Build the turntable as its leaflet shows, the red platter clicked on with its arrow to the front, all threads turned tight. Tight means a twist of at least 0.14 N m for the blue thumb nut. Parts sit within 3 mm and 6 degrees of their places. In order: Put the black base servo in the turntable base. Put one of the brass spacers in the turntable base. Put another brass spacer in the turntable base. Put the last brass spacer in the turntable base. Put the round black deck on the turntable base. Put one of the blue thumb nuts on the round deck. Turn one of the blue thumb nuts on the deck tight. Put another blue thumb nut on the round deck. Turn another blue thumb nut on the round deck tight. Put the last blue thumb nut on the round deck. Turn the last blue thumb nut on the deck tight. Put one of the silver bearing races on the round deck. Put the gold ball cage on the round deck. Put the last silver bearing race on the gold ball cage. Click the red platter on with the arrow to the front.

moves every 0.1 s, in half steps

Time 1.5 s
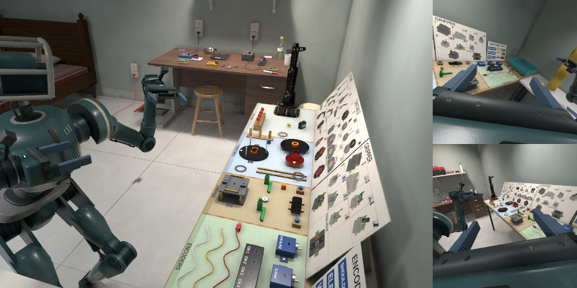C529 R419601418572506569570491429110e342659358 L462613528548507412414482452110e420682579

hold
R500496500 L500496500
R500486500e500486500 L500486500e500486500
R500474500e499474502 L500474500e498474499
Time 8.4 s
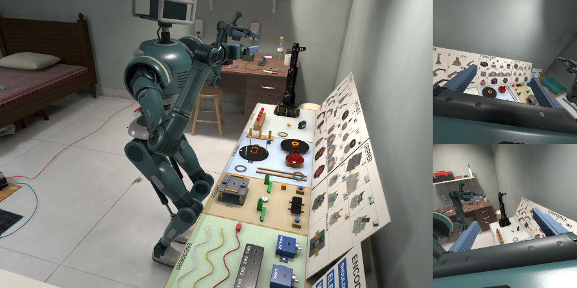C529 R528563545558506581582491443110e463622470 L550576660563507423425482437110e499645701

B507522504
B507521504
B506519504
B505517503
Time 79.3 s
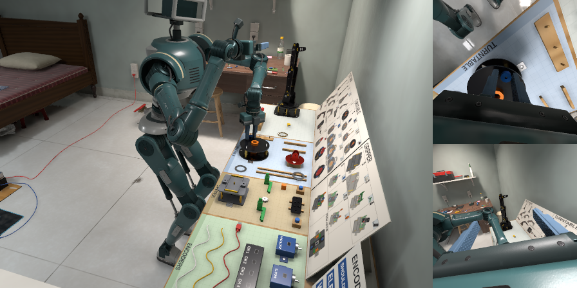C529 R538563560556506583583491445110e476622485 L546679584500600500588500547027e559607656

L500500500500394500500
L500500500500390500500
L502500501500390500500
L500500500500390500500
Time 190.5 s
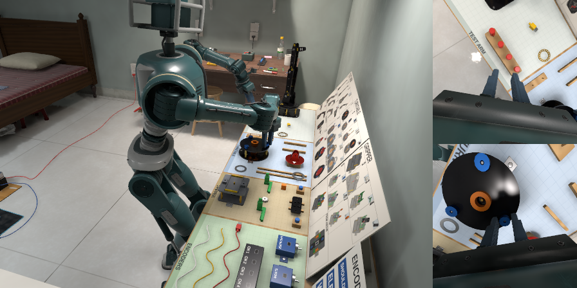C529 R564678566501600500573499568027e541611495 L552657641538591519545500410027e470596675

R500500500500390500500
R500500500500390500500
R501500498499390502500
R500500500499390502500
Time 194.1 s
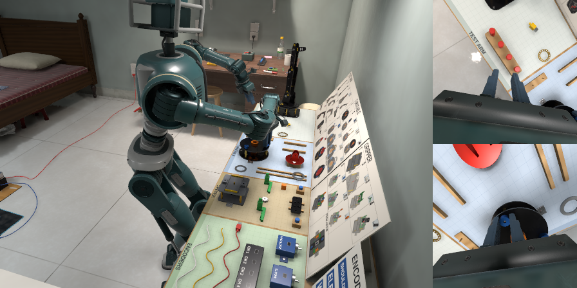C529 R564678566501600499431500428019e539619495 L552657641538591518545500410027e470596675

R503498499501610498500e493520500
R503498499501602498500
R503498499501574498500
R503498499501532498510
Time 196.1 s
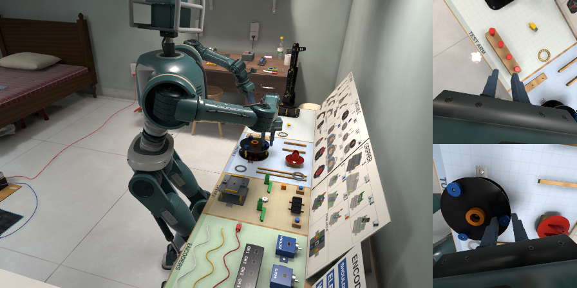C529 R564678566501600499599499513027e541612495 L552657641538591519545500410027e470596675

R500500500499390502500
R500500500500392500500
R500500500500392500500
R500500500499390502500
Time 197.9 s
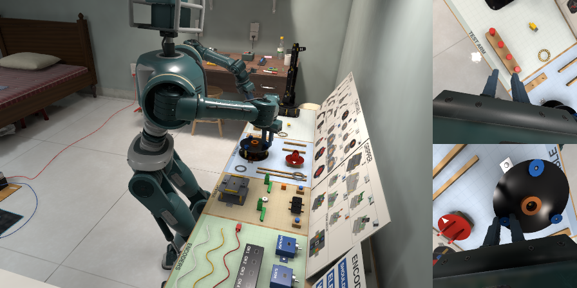C529 R564678566502600500421501561020e542608496 L552657641538591518545500410027e470596675

R501500498500548500500
R501500498500594500500
R501500498500610500500e498512496
R501500498500612500500
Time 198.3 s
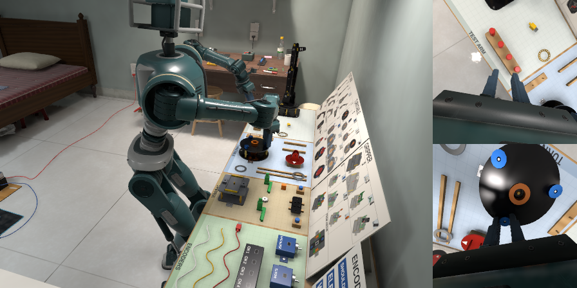C529 R564678566501600499475501597020e542609496 L552657641538591518545500410027e470596675

R501500498501610498500
R501500498501610498500
R501500498501610498500
R501498498501608498500
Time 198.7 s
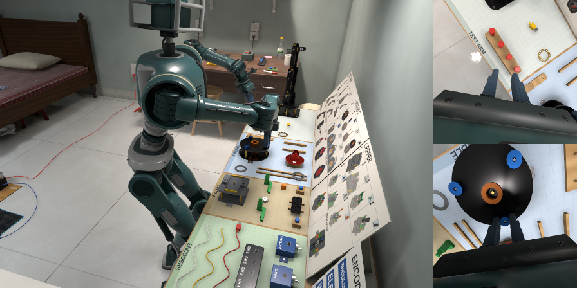C529 R564678566501600499554500584020e541610496 L552657641538591518545500410027e470596675

R501498498501610498500
R501498498501610498500
R501498498501610498500
R503498499501610498500
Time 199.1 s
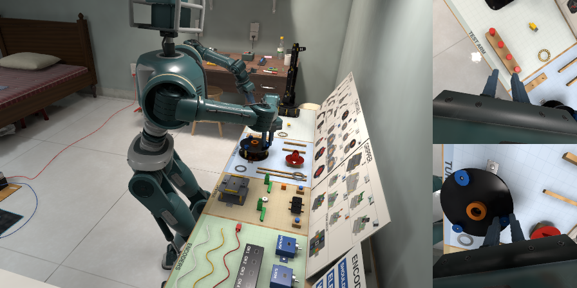C529 R564678566501600499599500516020e541612496 L552657641538591518545500410027e470596675

R503498499501610498500
R503498499502610497500
R503498499502610497500
R503498499499610497500
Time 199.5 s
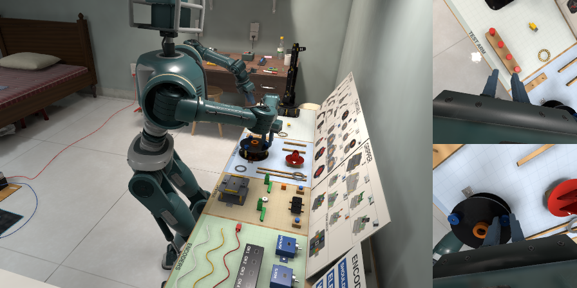C529 R564678566501600500578499437020e541614495 L552657641538591518545500410027e470596675

R503498499499610497500
R503498499501608498500
R503498499501608498500e496518500
R503498499501610498500
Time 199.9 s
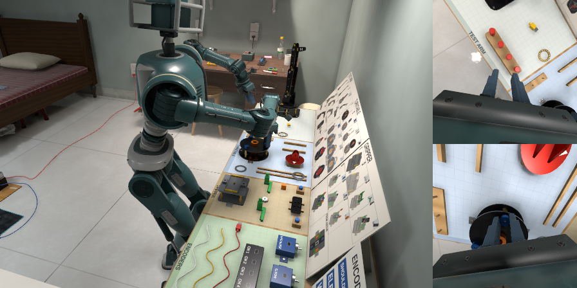C529 R564678566501600500507500400020e540617495 L552657641538591518545500410027e470596675

R503498499501610498500
R503498499501610498500
R503498499501610498500
R503498499501610498500
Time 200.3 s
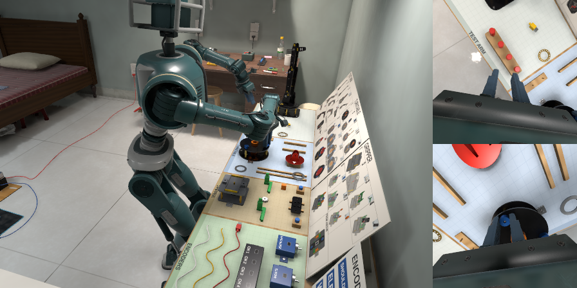C529 R564678566501600500431500428020e539620495 L552657641538591518545500410027e470596675

R503498499501608498500
R503498499501604498500
R503498499501574498500
R503496499499532497510
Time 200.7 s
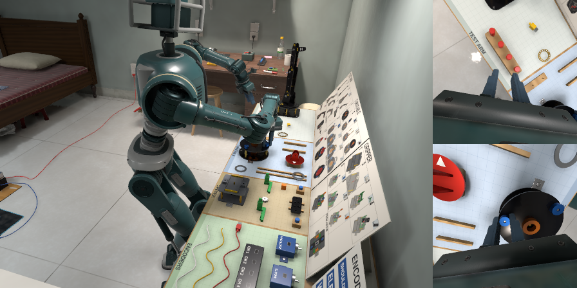C529 R564678566501600500401501483020e538623495 L552657641538591518545500410027e470596675

R503498499499470497507
R500498500500416500500
R499500502500394500500
R500500500500392500500
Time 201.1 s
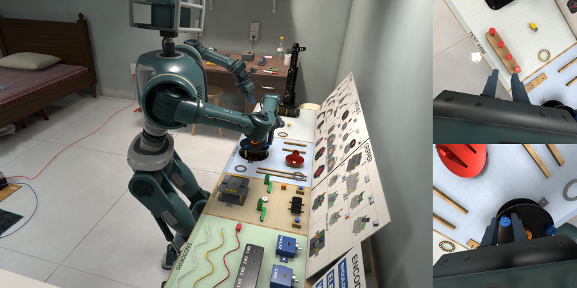C529 R564678566502600500429501430027e539620495 L552657641538591519545500410027e470596675

R500500500499392502500
R500500500497390501500
R500500500500390500500
R500500500500392500500
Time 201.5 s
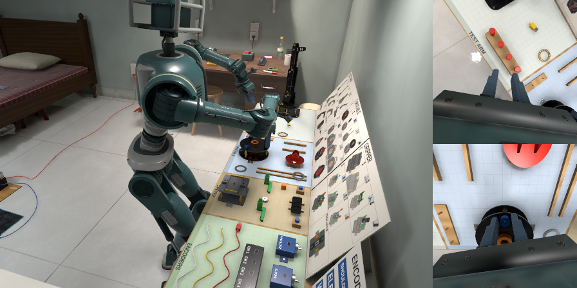C529 R564678566501600500504500400027e540617495 L552657641538591519545500410027e470596675

R500500500500390500500
R499500502499390502500
R500498500499390502500
R500500500500390500500
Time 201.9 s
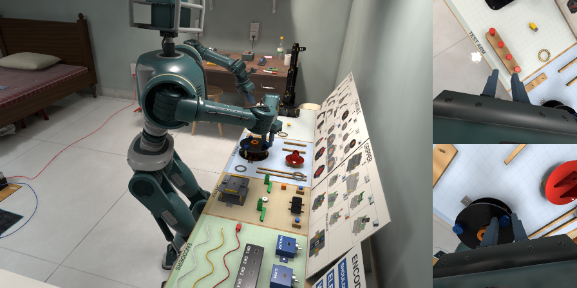C529 R564678566501600500577499436027e541614495 L552657641538591519545500410027e470596675

R500500500500392500500
R500500500500392500500
R500500500500390500500
R498500499497390501500
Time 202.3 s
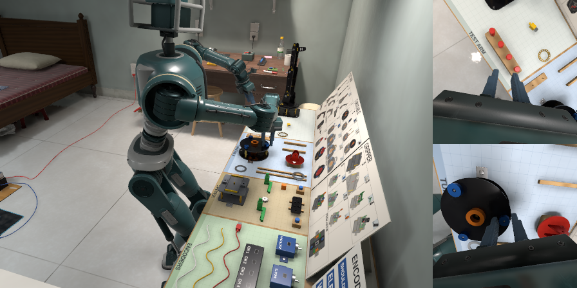C529 R564678566501600500599499514027e541612495 L552657641538591519545500410027e470596675

R500500500497390501500
R500500500500392500500
R500500500500390500500
R501500498499390502500
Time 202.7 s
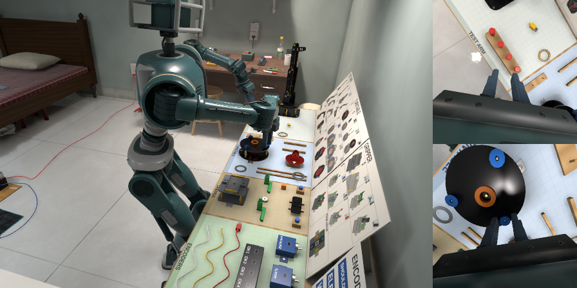C529 R564678566502600500557499582027e542610495 L552657641538591519545500410027e470596675

R500500500499392502500
R500500500499392502500
R500500500499390502500
R500500500500390500500
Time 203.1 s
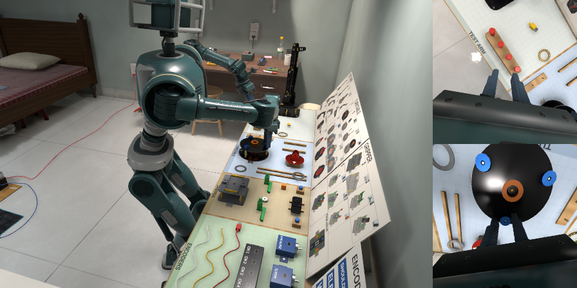C529 R564678566501600500478500597027e542609496 L552657641538591519545500410027e470596675

R500500500500390500500
R500500500498396499483
R500500500498428499500
R500500500500462500500
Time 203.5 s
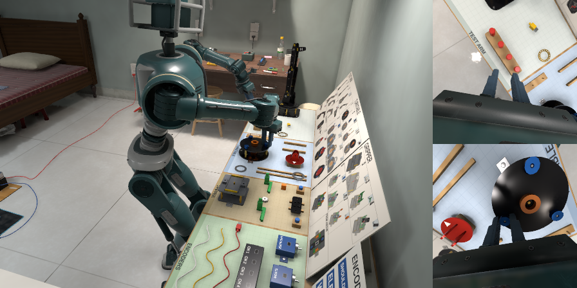C529 R564678566502600500423501564020e542608496 L552657641538591518545500410027e470596675

hold
R501500498500498500500
hold
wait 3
R501500498500544500500
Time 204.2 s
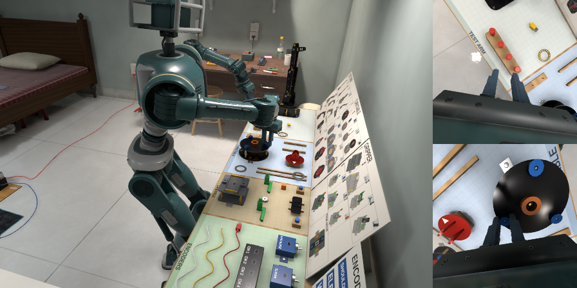C529 R564678566502600500421501561020e542608496 L552657641538591518545500410027e470596675

R501500498500588500500
R501500498500602500500
R501500498500606500500e498512496
R501500498500606500500
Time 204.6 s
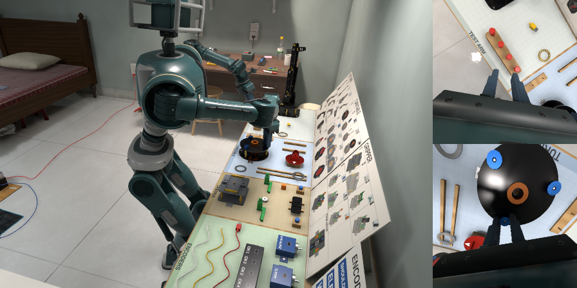C529 R564678566501600499481501598020e542609496 L552657641538591518545500410027e470596675

R501500498501604498500
R501500498501604498500
R501500498501604498500
R501498498501604498500
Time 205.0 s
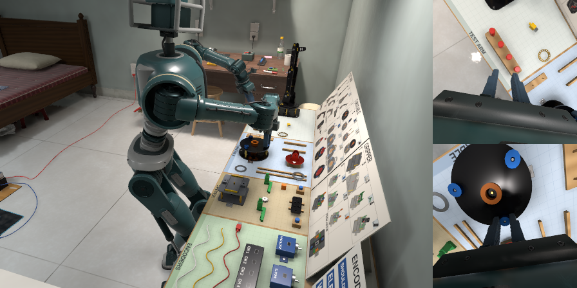C529 R564678566501600499556500583020e541610496 L552657641538591518545500410027e470596675

R501498498503604499500
R501498498501602498500
R501498498501604498500
R501498498501604498500
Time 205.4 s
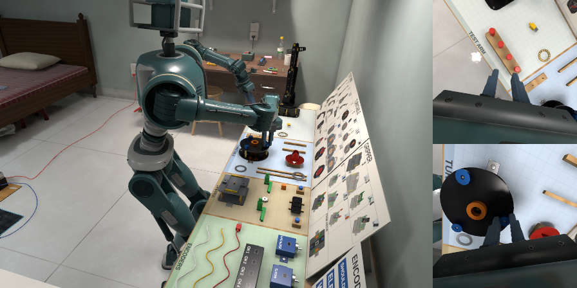C529 R564678566501600500598499519020e541612495 L552657641538591518545500410027e470596675

R503498499501604498500
R503498499501604498500
R503498499501604498500
R503498499501604498500
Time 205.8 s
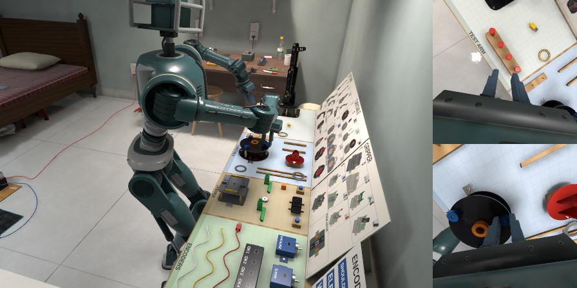C529 R564678566501600500583499444020e541614495 L552657641538591518545500410027e470596675

R503498499501604498500
R503498499501604498500
R503498499499604497500
R503498499499604497500e496514500
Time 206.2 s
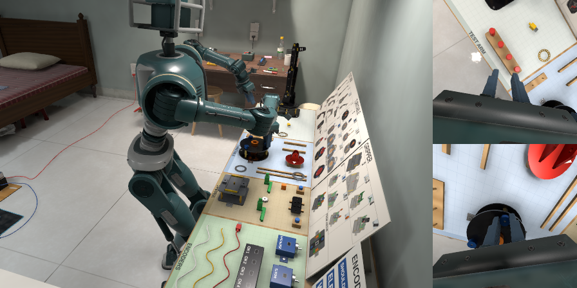C529 R564678566501600500518500402020e540616495 L552657641538591519545500410027e470596675

R503498499501604498500
R503498499501604498500
R501498498500598500500
R500498500500568500500
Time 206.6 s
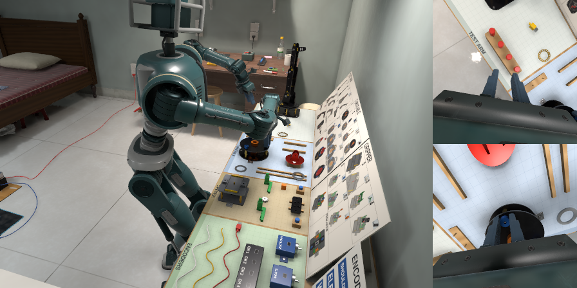C529 R564678566501600500445501417019e539619495 L552657641538591518545500410027e470596675

R499498502500538500500
R499498502500516500500
R499498502500506500500
hold
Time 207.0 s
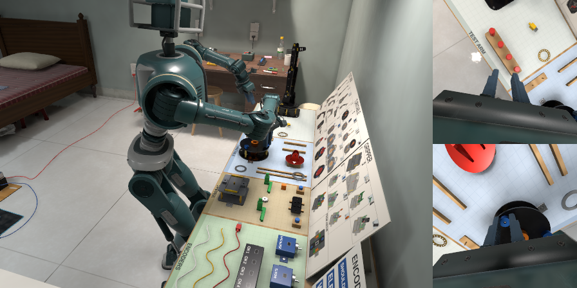C529 R564678566501600499431500427019e539619495 L552657641538591519545500410027e470596675

hold
R499498502500530500500
R499498502501556498500
R499498502503548499500
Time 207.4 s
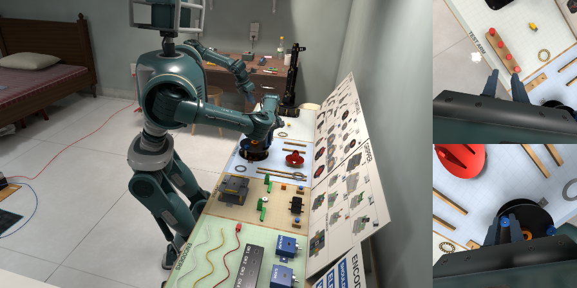C529 R564678566502600499418501443019e539620495 L552657641538591519545500410027e470596675

R501498503502532501500
R501498503500516500500
hold
hold
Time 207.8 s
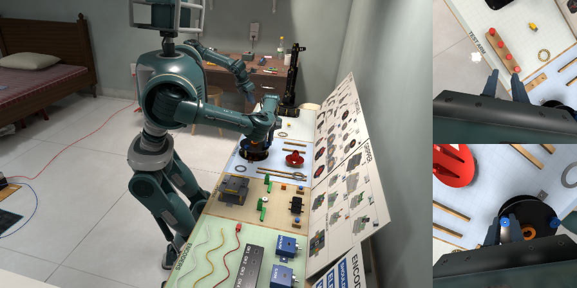C529 R564678566501600499411500455019e539621495 L552657641538591519545500410027e470596675

R501498503503502499510 L509502477500504500538
R501494503501502498508 L516502452500508500500
R500476500 L524504426500512500500
R500458496498498499500 L531506407499514502500
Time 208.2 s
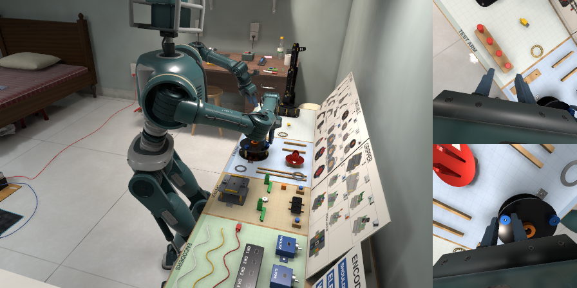C529 R564675566502600499410501455027e539620495 L555658632539591516539500408047e479600674

R499446478496490495500 L535506400499516502500
R496444459494484490500 L537506396500516500500
R493460432496482484500 L534504397500516500500e595532455
R489480411499480478500 L534504397500516500500e592526449
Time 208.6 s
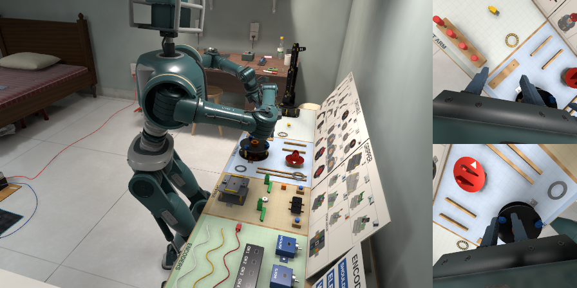C529 R563664558510599497416507446027e542614486 L562659609540591511528500404065e500608667

R488490401500480477500 L535506395500516500500e588528440
R487492398498482476500 L535506395499516502500e582526434
R486492397495482481500 L534506397499516502500e578518429
R482492395491480488500 L534506397500518500500
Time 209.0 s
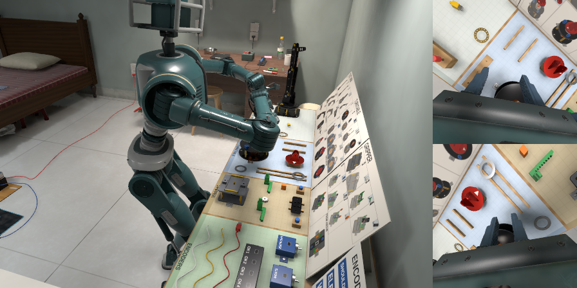C529 R560662535528596498427520435027e539612461 L570660587540591507516500401065e519613652

R483492393488480493500 L535504395500518500500
R481492392485482498500 L535504395500516500500
R480494394481482501500 L532506396500516500500
R480492394481482501500 L532506396500516500500
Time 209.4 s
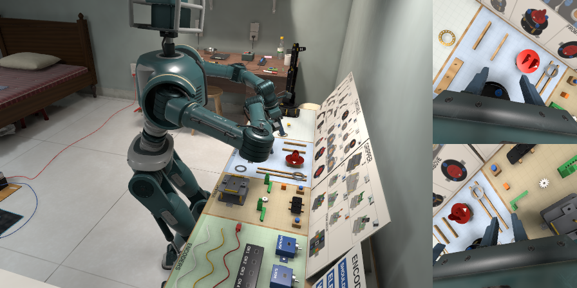C529 R556660512532594493438515423027e530608441 L578661564540591502503501400065e532616634

R482490395481482501500 L534504397498516499500
R482492395484482500500 L534504397497518501500
R482492395487482499500 L534506397499518502500
R482492395489482498500 L533510399500518500500
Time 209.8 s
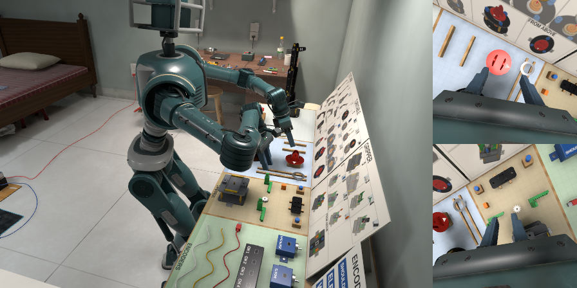C529 R553658488534593486450505414027e515604423 L585663541539592497490501400065e539616614

R482492399492480498500 L530526404500520500500
R484490400493480496500 L528548415500520500500
R485492406493482496500 L519570444498518499500
R486492416495484497500 L510580471498516499500
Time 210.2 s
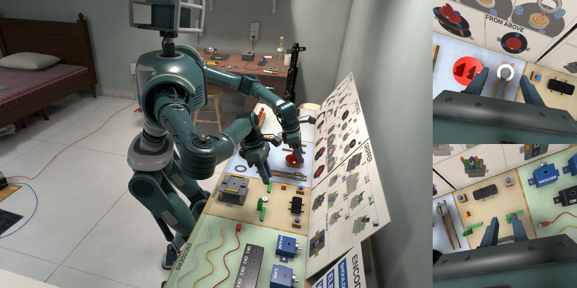C529 R549657466539591486463501407027e490600409 L591672523538592492476501403065e540619597

R489494438497488498500 L504568489498512499500
R492496458497492498500 L501544498498508499500
R496498479 L501522503
L501508503
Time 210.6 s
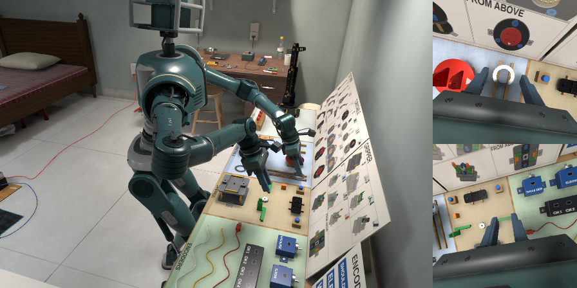C529 R547655456541590487469500405027e476597406 L592682521538592489470501405065e539624595

L500502500500500500500
hold
L500502500
L503516499
